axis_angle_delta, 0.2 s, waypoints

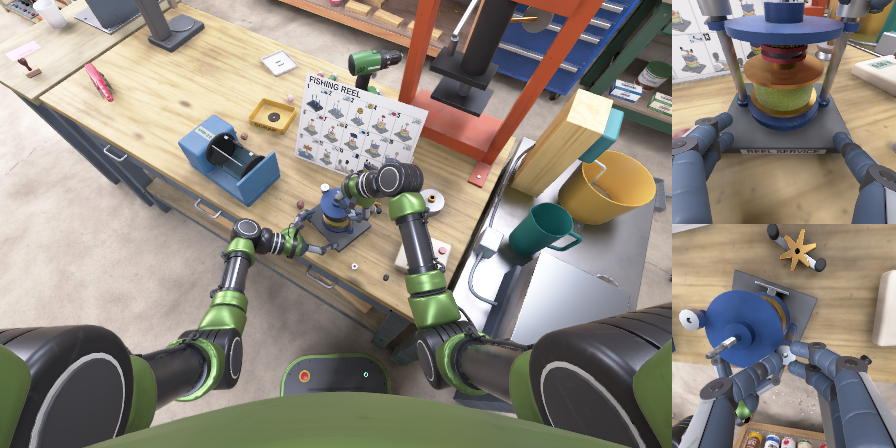R 523 -54 1044, 6 12 -99, -45 -88 -14, 6, tips 0 -10 142, 12 15 146, -12 11 145. L 527 32 934, 56 -70 -45, -80 -60 -7, 109, tips 0 63 145, 12 -63 147, -12 -63 146. Base. Camera 92 -3 1802, 46 -1 -89, -2 -100 0

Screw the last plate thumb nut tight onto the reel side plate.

right position: 0.1 0.1 -0.3; rotation: 0.00 0.00 -1.00 20.5; gripper: 0.0; thumb: 0.0 2.3 -1.3; index: 0.0 -2.3 -1.2; middle: 0.0 -2.1 -1.1
left position: -0.3 0.1 -1.2; rotation: 0.93 0.35 0.07 1.5; gripper: 10.9; thumb: 0.0 0.0 0.0; index: 0.0 0.1 0.0; middle: 0.0 0.0 0.0
base: 0.0 0.0 0.0
